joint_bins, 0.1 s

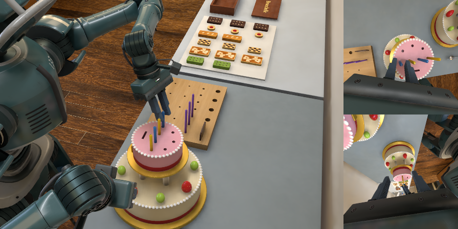R joints 88 73 -64 112 -53 86 -45, 379 -228 1193, 0 62 -79, -100 0 0, 60. L joints 103 42 -85 125 -92 84 -122, 405 94 1131, 32 -16 -93, -44 -90 0, 22. Torso joints 458. Base. Camera 586 -682 1822, -15 74 -66, 98 20 0

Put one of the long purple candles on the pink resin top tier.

128 128 128 128 128 129 128 139 138 127 129 123 139 131 125 51 127 128 128 128
